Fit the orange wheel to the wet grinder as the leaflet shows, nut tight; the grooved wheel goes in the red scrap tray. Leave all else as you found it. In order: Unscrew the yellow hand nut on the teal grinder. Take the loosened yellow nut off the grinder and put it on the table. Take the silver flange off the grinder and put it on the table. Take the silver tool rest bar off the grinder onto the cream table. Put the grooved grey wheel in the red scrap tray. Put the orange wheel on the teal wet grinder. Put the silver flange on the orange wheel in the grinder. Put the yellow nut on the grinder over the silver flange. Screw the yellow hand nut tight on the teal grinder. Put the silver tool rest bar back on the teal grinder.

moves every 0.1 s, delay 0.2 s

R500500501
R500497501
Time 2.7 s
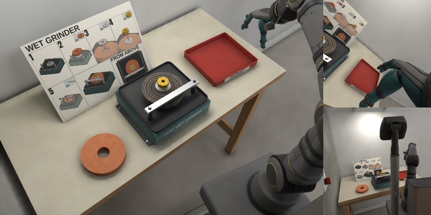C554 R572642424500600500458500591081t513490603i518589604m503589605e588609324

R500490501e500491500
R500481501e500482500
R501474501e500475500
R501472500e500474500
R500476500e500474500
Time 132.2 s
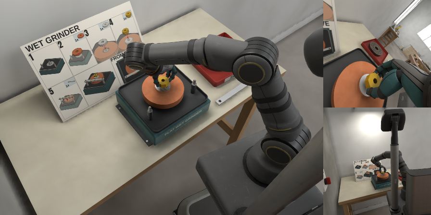C554 R502681409500600500584501554033t512515604i521560605m505560605e552609362

R500499501500545499500t500501500i500499500m500499500
R500499501500529500500t500499500i500501500m499500500
R500499501500515500500t500499500i500501500m500501500
Rt501498500i500502500m500501500
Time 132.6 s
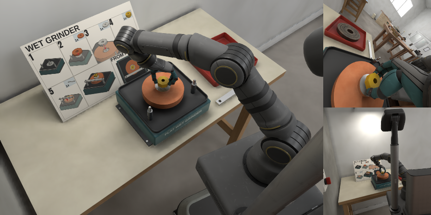C554 R502681409500600500600500493035t511514604i521562606m505562606e543620369

R500500500500502500500t501498500i500502500m500502500
Rt501493500i499508500m500508499
Rt501495500m500508499
R501499501m500505500
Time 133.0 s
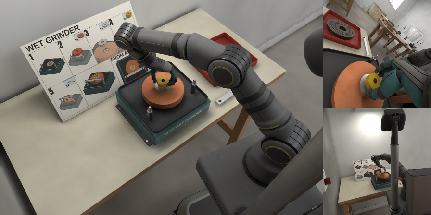C554 R502681409500600500599500484040t512512605i521564606m505564606e542622371

hold
R501499501500486501500
R501500501500464501500
R501500500500445500500e521470481
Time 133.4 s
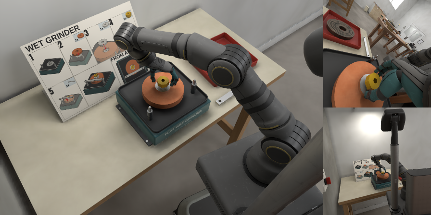C554 R502680409500600500599500487051t513508605i520571606m505571606e542622370

R501499500500436500500
R501499500500433500500m501500500
R501499500500432500500
R502499500500432500500
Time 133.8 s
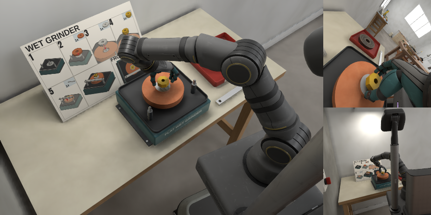C554 R502681409500600499589500545051t513508605i520571606m505571606e547614365

R501499500500432501500t500501500
R501499500500432501500
R501499500500432501500
R501499500500438501500
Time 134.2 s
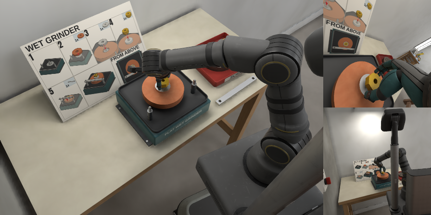C554 R502681409500600499527501596051t513508604i520571606m506571606e562603357

R501499500500447501500
R501499501500455501500
R500499501500460501500
R500499502500462501500
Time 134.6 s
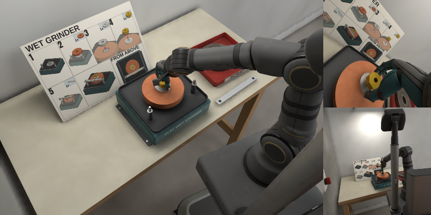C554 R502681408501600499457501590050t513508605i520571606m506571606e574598349

R500499503500464501500
R500499503500465501500
R500499502500462501500
R499499501500455501500
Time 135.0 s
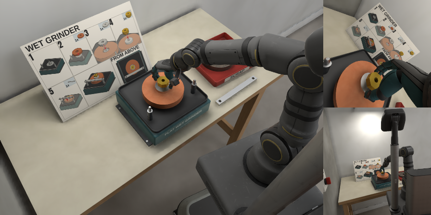C554 R502681409501600499419501558050t513508605i520571606m506571606e576598349

R499499501500448502500
R499498501500441502500
R499498501500435502500
R500499501500432501500
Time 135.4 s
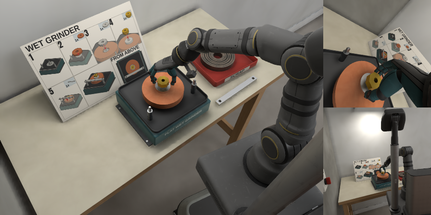C554 R502681409501600500401501513050t513508605i520571606m506571606e575599354

R501500501499431500500
R502501501499432500500
R501501500499432500500t500502500i500498500m500497500
R501501500500432500500t500508500i500493500m500492500
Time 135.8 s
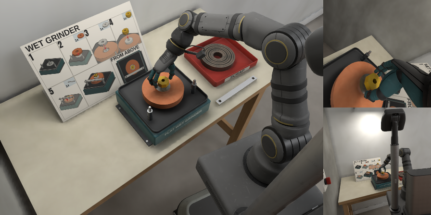C554 R502680409500600500422500438050t513508605i520571606m506571606e571606371

R501501501500433500500i500492500m500492500
R501501501500446499500t500510499i500496499m499495499
R501501501500462499500t502523495i499491498m499491497
R501501500501479499500t503534488i498484496m499484494
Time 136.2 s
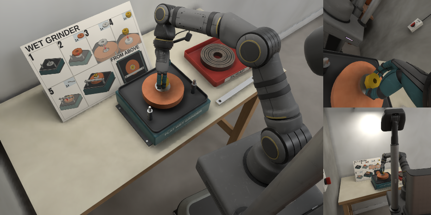C554 R502680409499600500491499400038t513514605i520564606m506564606e561619384

R502500500501493499500t504536485i498482495m500482493
R502500499500517499500t504538483i498479494m500480492
R502500499500542499500t503537485m500480493
R502500499500560500500t504534486i499481495m500482493
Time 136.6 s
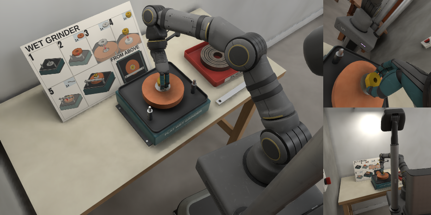C554 R501681409500600500511500401032t513518604i519562605m504562605e556624386

R501500500500567500500t504531489i499485497m501485495
R501500500500569500500t504526492i499488498m501488497
R501500500499570500500t504519495i498492499m500491498
R501500500499570500500t504514497i498494499m500493499
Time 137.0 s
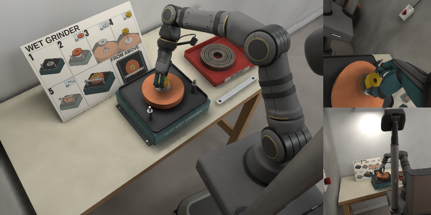C554 R502681409500600500450500413032t511517604i521561605m505562605e564615382

R501500500499570500500t503511498i498496499m500495499
R501500500500570499500
R501501500500569499500t503516497i499494499m500493498
R502501500500560500500t504522495i499491498m500490497
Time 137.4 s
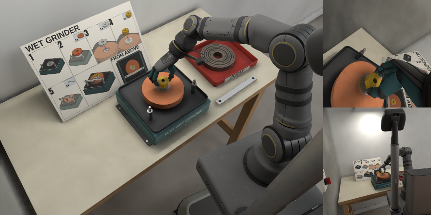C554 R502681409500600500403500477034t512516604i520562605m505562605e573603367

R502500500500549501500t505527492i499488497m500488496
R501500500500541501500
R501500500500537500500t505525492
R500500499500536500500t504524493
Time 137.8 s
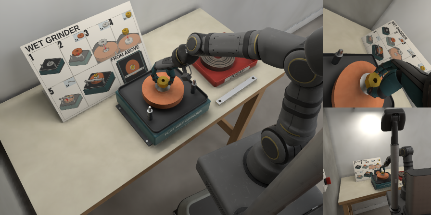C554 R502681409501600500410501543032t512517604i520562605m506562605e576599352

R500500499500535500500
R500500500501535501500t504523494i498488498
R500500500501537500500t504522494i498489498m499488497
R500500500501546500500
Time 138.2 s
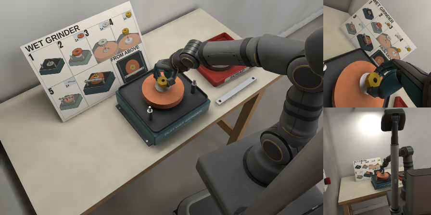C554 R502681409501600499435501576032t512518604i521562605m506562605e576598348

R500500501501557500500t504520495i498489498m500489497
R500500501501565501500m500490497
R500500501502569501500t503519495i498490498
R499500501501569500500m500491497
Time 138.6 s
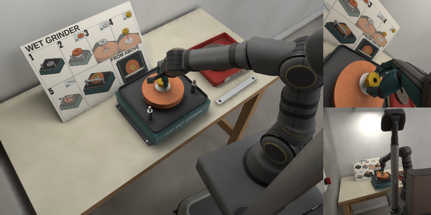C554 R502681409501600499486501599032t513517605i520562605m505562605e572599350

R500500501501569499500i499491498
R500500501501569499500
R500500501501569500500t503522494i499491498
R500500501501569500500
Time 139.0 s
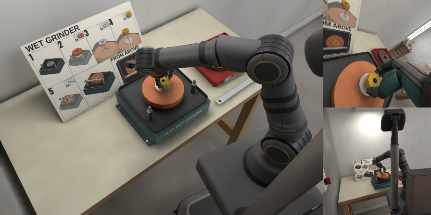C554 R502681409500600499563501578033t512516605i520562605m505561605e558605359

R500499501500567500500t503517496i499493499m500493498
R501499501500554499500t501505499i500497499m500497499
R501499501500537499500t500499500i500501500m500501500
R501499501501520499500t500498500
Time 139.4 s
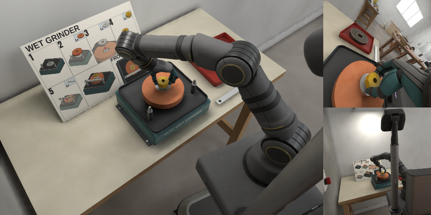C554 R502681409499600499600501508033t512517604i520562605m505562605e545617367

R501499501501509500500t501498500i500502500m500501500
Rt501498500i500502500m500502500
R501500501t501494500i500505500m500505500
Rt501493500i500506500m500507500
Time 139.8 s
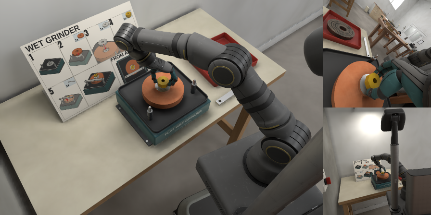C554 R502681409500600500599500484038t511513604i520564605m505564605e542622371

Rt501495500
Rt501498500
R501500501499488500500
R501500501499467500500t500501500
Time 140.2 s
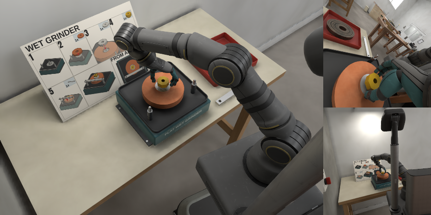C554 R502681409500600500599500484050t513507604i520570605m505570605e542622371

R501499500500447500500
R501498500500436501500
R501498500500432501500
R501499500500432500500
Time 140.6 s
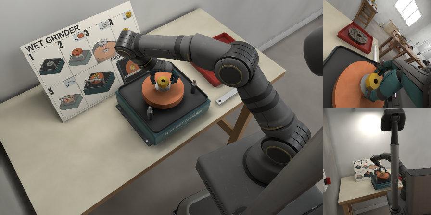C554 R502681409500600500597500524050t513508604i520570605m505571605e544618367

R501499500501432500500
R501499500501432500500
R501499500500432501500
R501500500500432501500
